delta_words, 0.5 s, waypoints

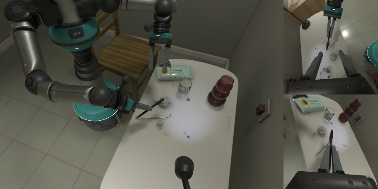R 28 653 401, 71 67 22, 60 -42 -68, 7. L 67 552 530, -8 79 -60, -80 31 51, 56. Camera 767, 0 81 58, 100 0 0

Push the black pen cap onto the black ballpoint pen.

R right 12 down 44 near 56 tipaway 17 cw 26 tipleft 4 close 7 L down 1
